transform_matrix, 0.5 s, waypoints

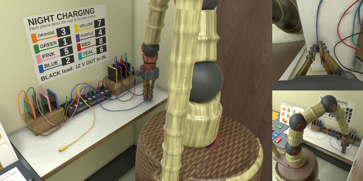R 450 -278 30, 0 0 -100, 100 -6 0, 12. Base. Camera -239 533 695, 60 -62 -51, -72 -70 0
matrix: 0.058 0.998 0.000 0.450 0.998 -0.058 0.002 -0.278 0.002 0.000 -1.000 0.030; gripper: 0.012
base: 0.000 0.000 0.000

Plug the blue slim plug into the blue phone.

matrix: 0.038 0.999 0.007 0.487 0.996 -0.038 0.074 -0.217 0.075 0.004 -0.997 0.123; gripper: 0.010
